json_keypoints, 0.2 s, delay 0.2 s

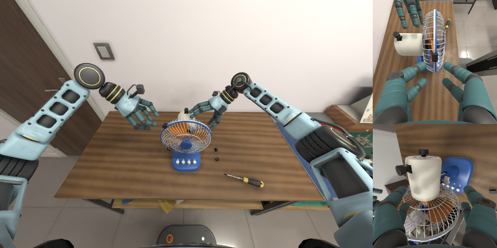R 544 -73 270, -13 64 -76, 3 -76 -65, 107, tips 19 -62 131, 19 62 131, -19 63 131, -19 -62 131. L 468 133 340, -1 -61 -80, -100 1 0, 31, tips 19 24 131, 19 -23 131, -19 -24 131, -19 23 131. Base. Head 0 47. Camera 134 0 681, 68 0 -73, 0 -100 0
{"right": {"points": [560.0, -149.1, 360.9, 542.5, -24.0, 310.9, 545.8, -121.3, 228.7], "thumb": [18.6, -61.7, 131.4], "index": [18.6, 62.0, 131.1], "middle": [-18.6, 62.5, 131.4], "ring": [-18.6, -62.0, 131.2]}, "left": {"points": [468.4, 205.6, 435.3, 442.3, 133.1, 339.8, 493.2, 132.5, 339.9], "thumb": [18.6, 23.8, 131.2], "index": [18.6, -23.3, 131.2], "middle": [-18.6, -23.9, 131.0], "ring": [-18.6, 23.3, 131.1]}, "base": [0.0, 0.0, 0.000], "head": [-0.001, 0.819]}

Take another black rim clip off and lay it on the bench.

{"right": {"points": [558.0, -129.6, 378.0, 541.7, -3.5, 330.1, 541.3, -99.8, 246.5], "index": [18.6, 62.4, 131.7], "middle": [-18.6, 62.4, 131.5], "ring": [-18.6, -62.3, 130.7]}, "left": {"points": [468.3, 206.0, 435.2, 441.9, 133.5, 339.7, 493.5, 132.9, 339.9], "thumb": [18.6, 23.6, 131.1], "index": [18.6, -23.6, 131.1], "middle": [-18.6, -24.5, 131.1], "ring": [-18.6, 23.9, 131.2]}, "base": [-0.2, -0.2, 0.000]}
